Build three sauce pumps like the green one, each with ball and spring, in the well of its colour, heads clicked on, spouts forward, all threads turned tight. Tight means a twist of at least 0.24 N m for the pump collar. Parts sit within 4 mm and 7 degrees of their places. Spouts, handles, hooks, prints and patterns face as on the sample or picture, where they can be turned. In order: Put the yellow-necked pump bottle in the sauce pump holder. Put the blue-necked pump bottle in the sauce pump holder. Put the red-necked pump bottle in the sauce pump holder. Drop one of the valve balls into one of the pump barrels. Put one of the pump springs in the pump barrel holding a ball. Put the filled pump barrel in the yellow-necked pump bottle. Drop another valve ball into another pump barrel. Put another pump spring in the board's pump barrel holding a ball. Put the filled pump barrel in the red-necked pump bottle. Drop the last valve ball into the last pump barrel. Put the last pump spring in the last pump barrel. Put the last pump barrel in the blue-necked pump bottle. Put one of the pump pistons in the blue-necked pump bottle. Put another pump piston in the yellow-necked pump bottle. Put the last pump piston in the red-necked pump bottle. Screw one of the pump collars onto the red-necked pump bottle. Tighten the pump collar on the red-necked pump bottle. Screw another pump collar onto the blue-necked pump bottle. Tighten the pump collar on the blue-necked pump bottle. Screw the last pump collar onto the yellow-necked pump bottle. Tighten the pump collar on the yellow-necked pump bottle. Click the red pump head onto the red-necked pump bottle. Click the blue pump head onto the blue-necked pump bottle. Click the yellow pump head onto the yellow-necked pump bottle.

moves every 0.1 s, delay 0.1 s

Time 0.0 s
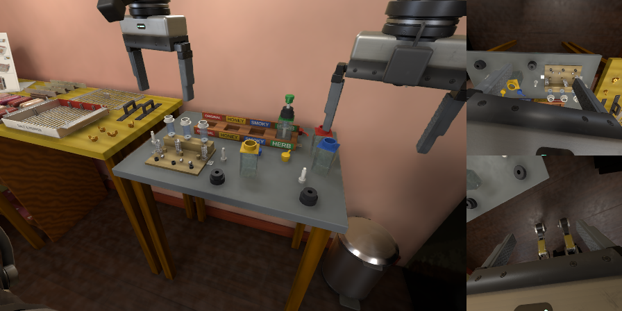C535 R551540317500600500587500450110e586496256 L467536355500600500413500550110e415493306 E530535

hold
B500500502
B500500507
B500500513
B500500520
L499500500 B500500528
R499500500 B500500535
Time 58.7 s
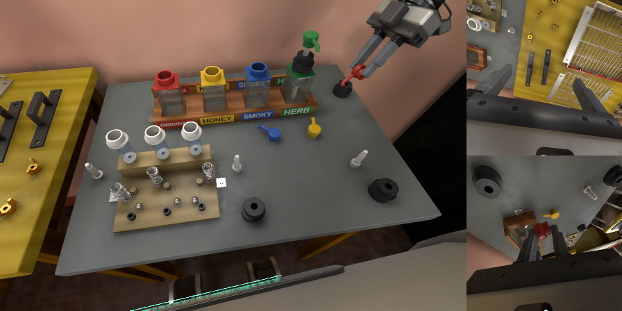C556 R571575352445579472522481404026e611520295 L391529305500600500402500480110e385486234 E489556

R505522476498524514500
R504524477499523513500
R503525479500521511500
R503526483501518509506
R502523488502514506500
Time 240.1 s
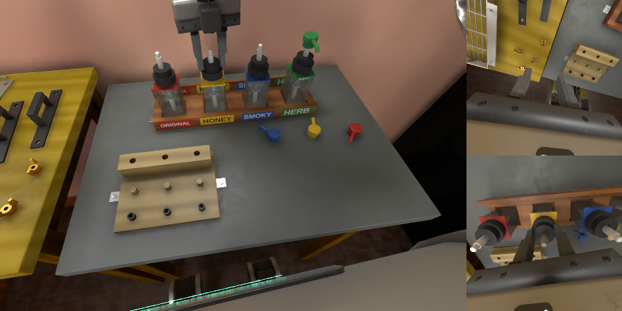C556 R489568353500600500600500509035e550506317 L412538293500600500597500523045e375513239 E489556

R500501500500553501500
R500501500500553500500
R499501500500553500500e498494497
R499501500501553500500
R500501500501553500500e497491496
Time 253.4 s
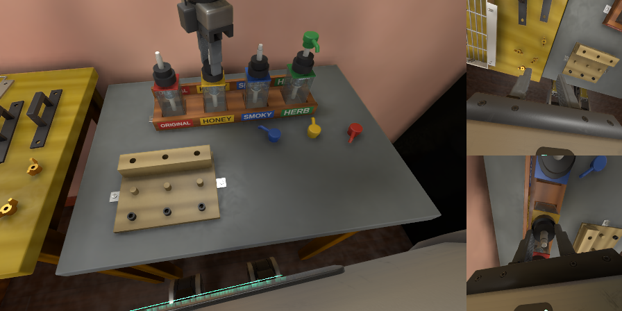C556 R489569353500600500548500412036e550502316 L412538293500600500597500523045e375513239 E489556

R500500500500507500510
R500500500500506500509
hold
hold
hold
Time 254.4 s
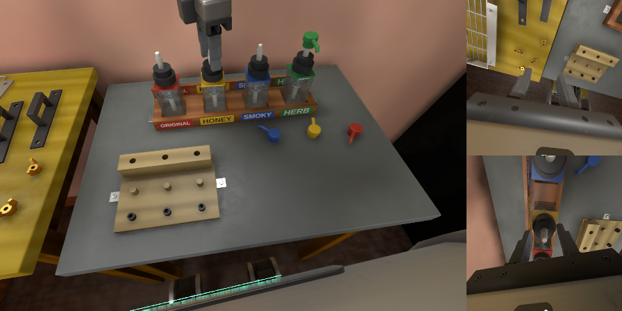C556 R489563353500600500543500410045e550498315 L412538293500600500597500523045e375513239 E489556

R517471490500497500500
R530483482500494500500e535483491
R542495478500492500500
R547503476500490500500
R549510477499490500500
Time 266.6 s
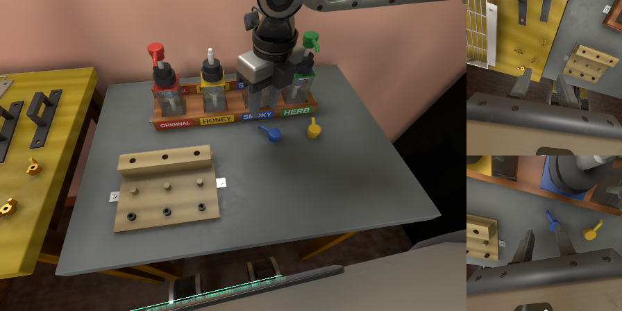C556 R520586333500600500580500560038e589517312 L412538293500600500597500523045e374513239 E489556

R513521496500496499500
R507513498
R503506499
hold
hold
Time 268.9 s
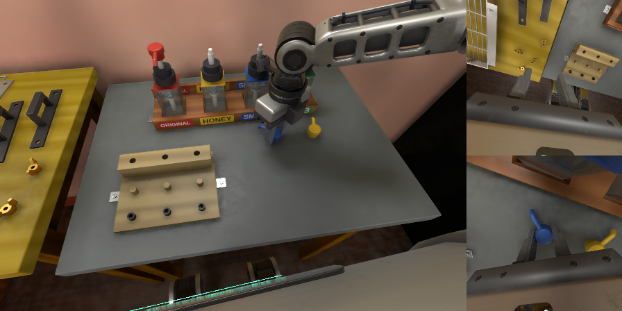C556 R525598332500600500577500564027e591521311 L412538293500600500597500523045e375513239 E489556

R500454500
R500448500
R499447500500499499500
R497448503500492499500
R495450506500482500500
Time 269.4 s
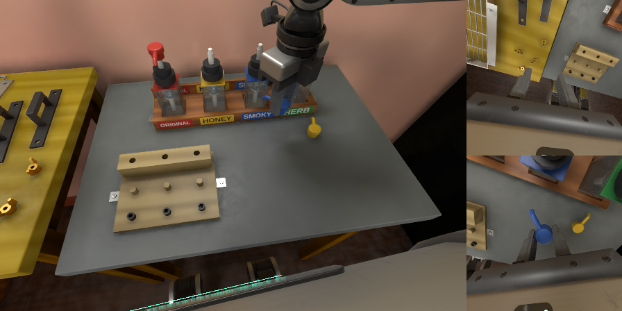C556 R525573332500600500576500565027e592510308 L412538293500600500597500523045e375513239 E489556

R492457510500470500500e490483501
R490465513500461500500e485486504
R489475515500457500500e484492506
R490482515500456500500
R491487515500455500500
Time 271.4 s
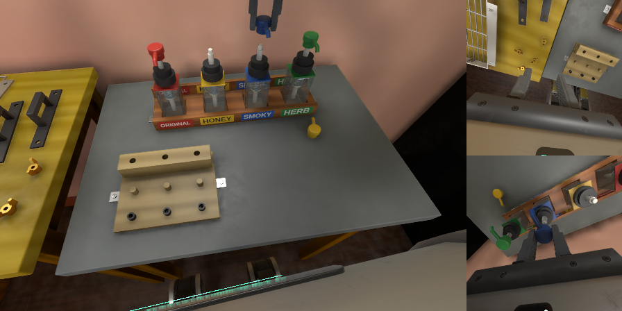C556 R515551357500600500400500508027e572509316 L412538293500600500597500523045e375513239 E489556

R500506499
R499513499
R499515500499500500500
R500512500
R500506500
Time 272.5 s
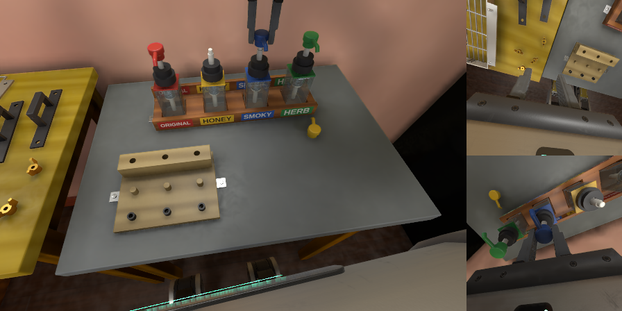C556 R514557357500600499400500508027e573512317 L412538293500600500597500523045e375513239 E489556

R500508500
R500512500
R501513500
R501515500
R500515500
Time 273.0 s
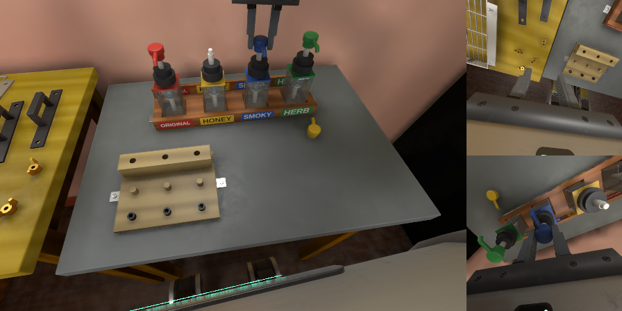C556 R514560357500600500400500508027e573514317 L412538293500600500597500523045e375513239 E489556

R500518500
hold
R500517500
R500509500
R500501500
R500499500
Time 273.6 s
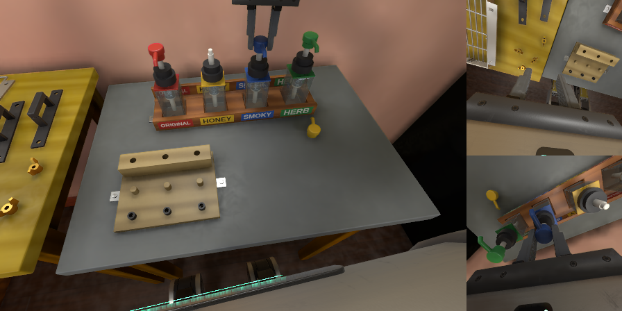C556 R514560357500600500400500508027e573514317 L412538293500600500597500523045e375513239 E489556

hold
hold
R500499500
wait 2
R500500500500500500510
R500500500
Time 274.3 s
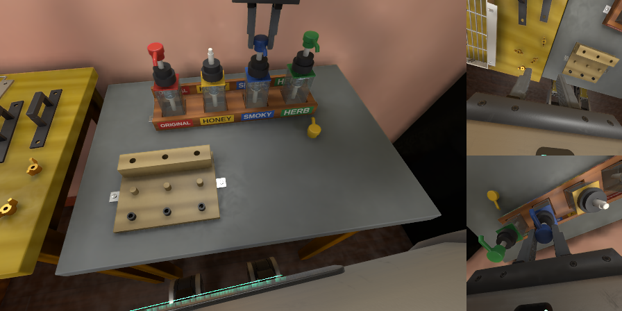C556 R514559357500600500400500508027e573514317 L412538293500600500597500523045e375513239 E489556

hold
hold
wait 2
R500489500e499490498
R501477499
R505470494502500500500
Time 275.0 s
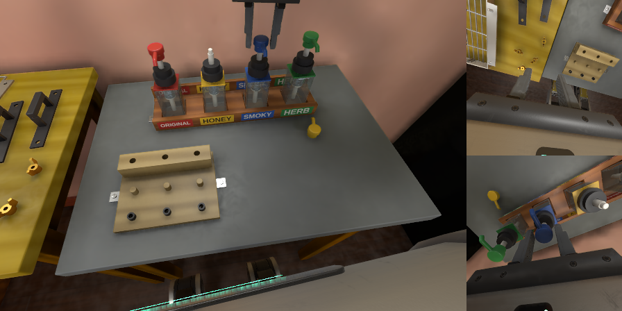C556 R514556357500600500400500508037e573510316 L412538293500600500597500523045e375513239 E489556

R511472487503500500500
R521484478504501500500
R530499470505501499500
R536514470506502499500
R538524473507502499500
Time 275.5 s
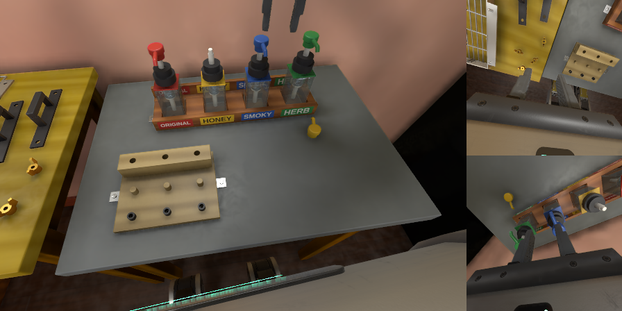C556 R523548348501600506400500509037e585508312 L412538293500600500597500523045e375513239 E489556

R538534478506501500500e545516474
R537538482505501500500
R533543487504501499500
R528546491504501499500
R522549494503501499500
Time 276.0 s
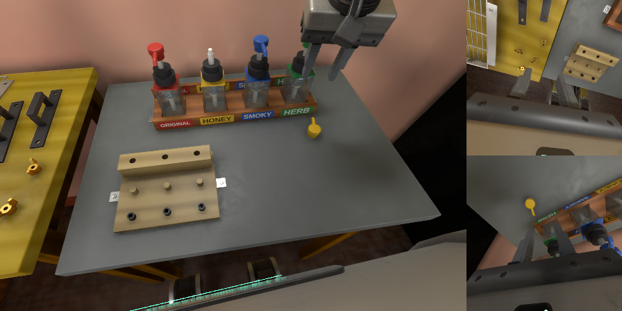C556 R542565337502599517401500511037e607517299 L412538293500600500597500523045e374513239 E489556

R516550496502500500500
R509545498501500500500
R503537499
R500525500e498505503
R500516500e499502502
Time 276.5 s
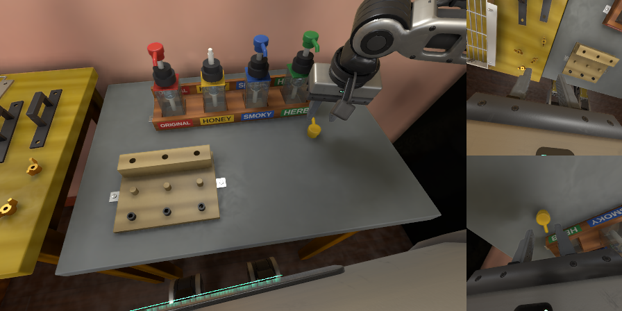C556 R550591335503598520401500512037e612527293 L412538293500600500597500523045e375513239 E489556

Re499500501
R500502500
hold
R500500500
R500501500
R500509501
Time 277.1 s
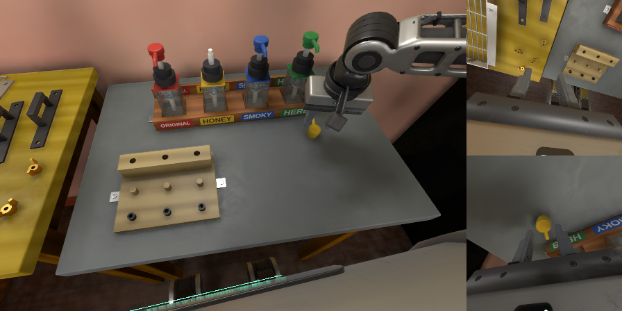C556 R550594335502598520401500512037e612527294 L412538293500600500597500523045e375513239 E489556

R501518501500501500500
R501519501
R500514500
R499507500
hold
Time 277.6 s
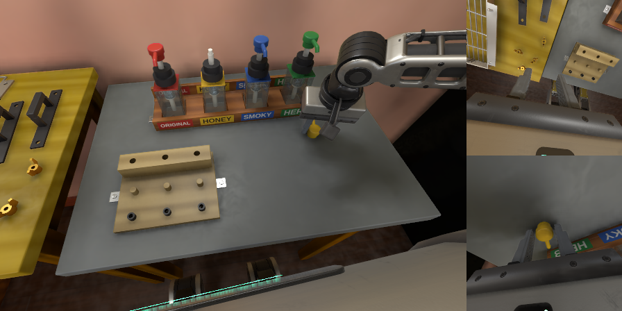C556 R550602336503598520401500513037e611530295 L412538293500600500597500523045e375513239 E489556

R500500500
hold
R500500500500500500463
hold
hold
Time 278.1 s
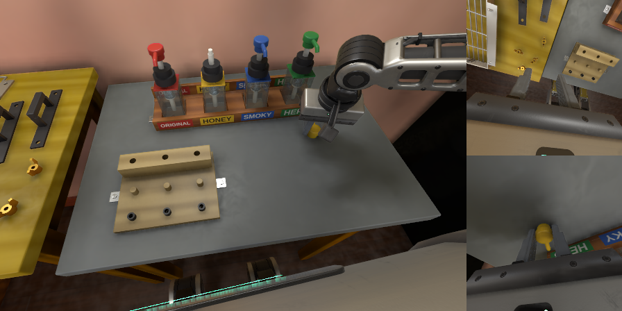C556 R550602336503598521401500513027e611530295 L412538293500600500597500523045e375513239 E489556

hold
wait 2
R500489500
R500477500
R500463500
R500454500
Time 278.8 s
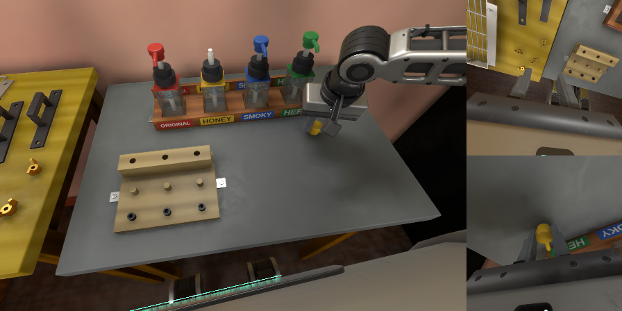C556 R550595336502598521401500513026e612527293 L412538293500600500597500523045e375513239 E489556

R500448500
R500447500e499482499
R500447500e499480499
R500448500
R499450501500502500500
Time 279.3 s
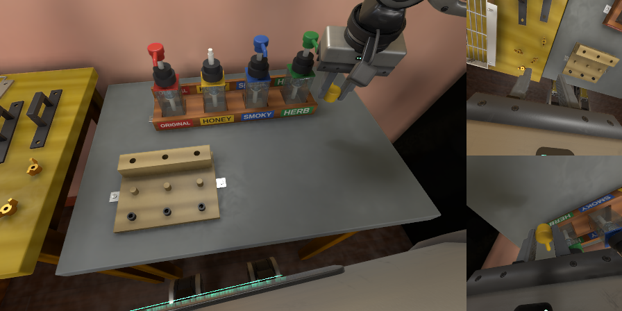C556 R550570336502598521401500513027e613520292 L412538293500600500597500523045e375513239 E489556

R496453502500506500500
R487462505500518500500
R478472507500531500500
R472482509500540499500e463478527
R470489510500543499500e461477524
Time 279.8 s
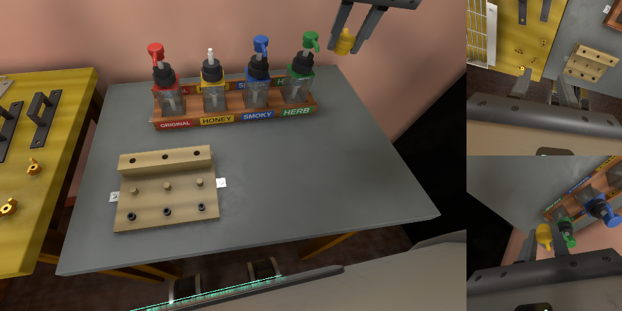C556 R543547338509598519411500545026e601508302 L412538293500600500597500523045e375513239 E489556

R470494510500544500500e460475519
R470497509500544501500e460477515
R469499509500545500500e459478511
R468500509501545500500e458484511
R468501509501544500500e460492511
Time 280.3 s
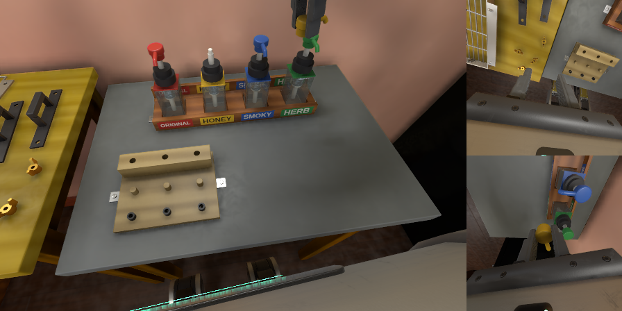C556 R527544343520598505472501596026e578496310 L412538293500600500597500523045e375513239 E489556

R468503509500544500500e461497510
R468504509500544500500e462500508
R467504508501544500500e463503507
R467505508501544500500e465506505
R467505509501544500500e465507504
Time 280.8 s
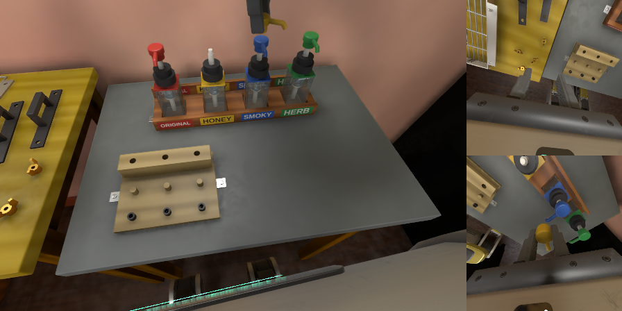C556 R509546347518598489551500586026e557497314 L412538293500600500597500523045e375513239 E489556

R467506510501544500500e467508502
R468507510501542501500e469508502
R472507508500536501500
R478507506500529500500
R485506505500520500500
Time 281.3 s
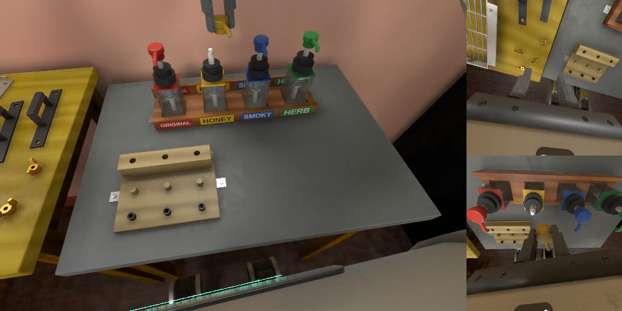C556 R493549352506598480596500529026e542502315 L412538293500600500597500523045e375513239 E489556

R491505503501511500500
R496502501501505500500
R499501500
hold
hold
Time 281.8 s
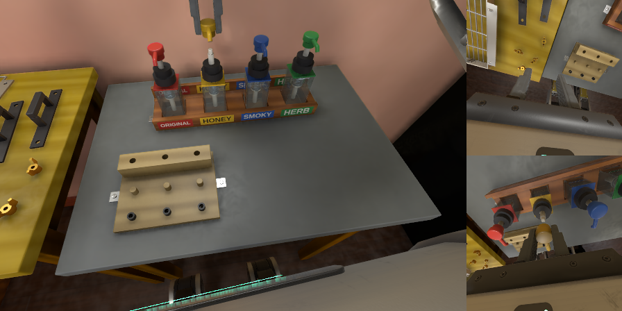C556 R489551353503598480599500514026e540503315 L412538293500600500597500523045e375513239 E489556

R500507500
R499514499
R499515499
R500511499
R500506499
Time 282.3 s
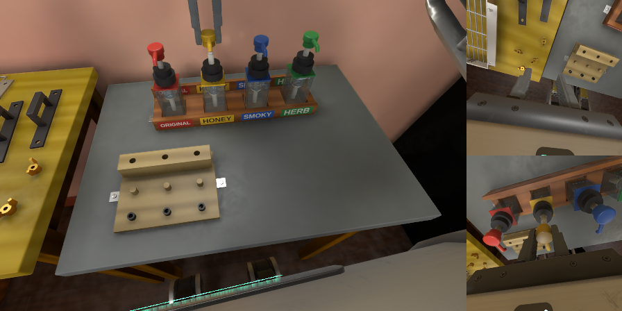C556 R489556352503598480599500514026e541505316 L412538293500600500597500523045e375513239 E489556

hold
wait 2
R500501500
R500503500
R500505500
R500506500
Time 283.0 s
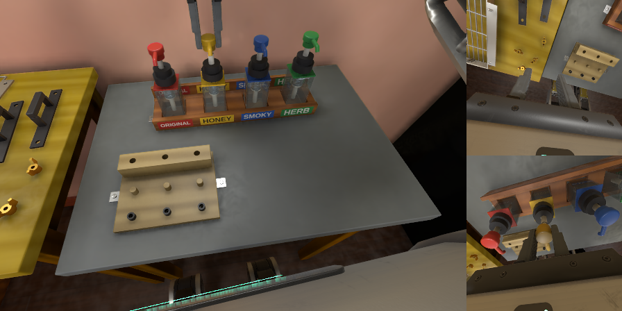C556 R489557352503598480599500514026e541506316 L412538293500600500597500523045e375513239 E489556

R500509500
R500513500
R500517501
R500522501499499500500e501507502
R500525500
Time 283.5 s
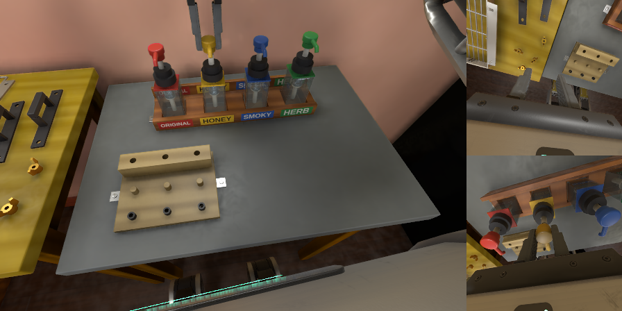C556 R489558353503598480599500514026e541506317 L412538293500600500597500523045e374513240 E489556

R500527501
R500528501
R500526501
R500518501
R500510501
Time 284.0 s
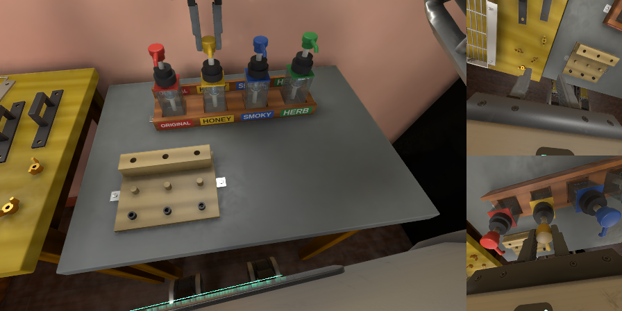C556 R489558353502598481599500515026e541506317 L412538293500600500597500523045e374513240 E489556

R500508500
hold
hold
hold
R500504501
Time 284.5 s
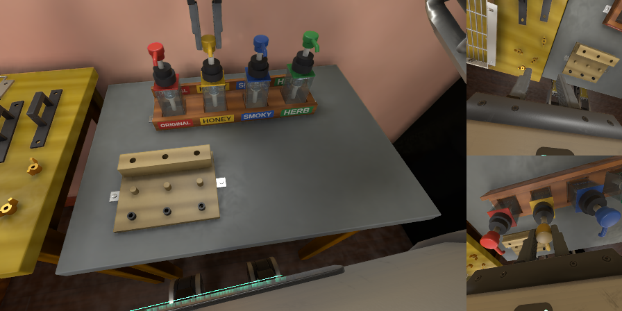C556 R489557353503598480599500515026e541506316 L412538293500600500597500523045e374513239 E489556

R500501501
R500500500
hold
hold
hold
R500501500
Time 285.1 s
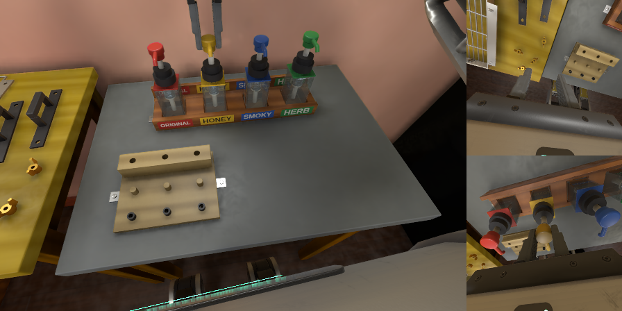C556 R489557352503598480599500515026e541506316 L412538293500600500597500523045e375513239 E489556

hold
R500502500
hold
hold
R500500500
hold
hold
hold
R500500500500500500512
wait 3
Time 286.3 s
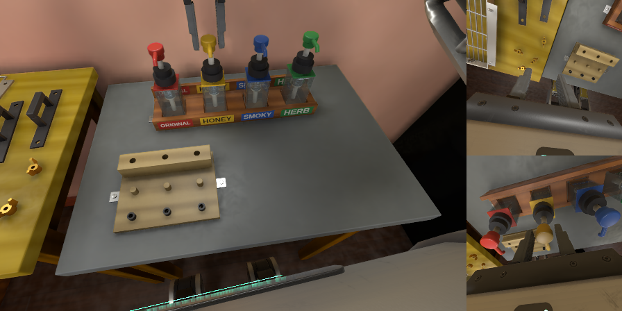C556 R489557352503598479599500515038e541506316 L412538293500600500597500523045e375513239 E489556

hold
hold
R500501500504500501500
R500502501509501501500
R500501501512500502500
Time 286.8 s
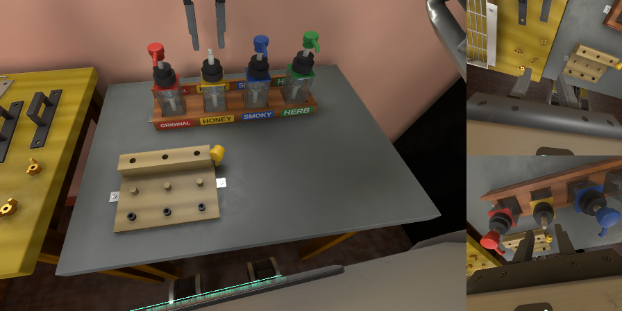C556 R489558352503598482599500515038e543505316 L412538293500600500597500523045e375513239 E489556

R500500501512500502500
R500500501509500502500
R500500501506500501500
hold
hold
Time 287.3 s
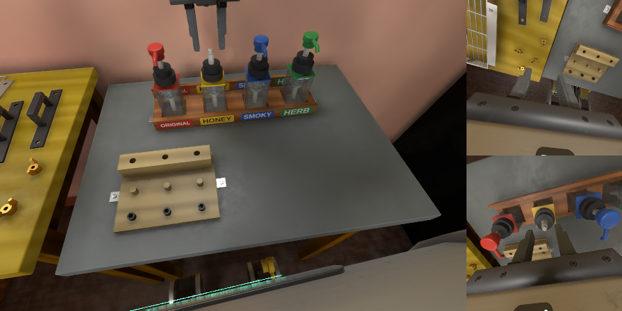C556 R489558353500600500599500515038e550500315 L412538293500600500597500523045e375513239 E489556

hold
R500500500500500500462
hold
hold
hold
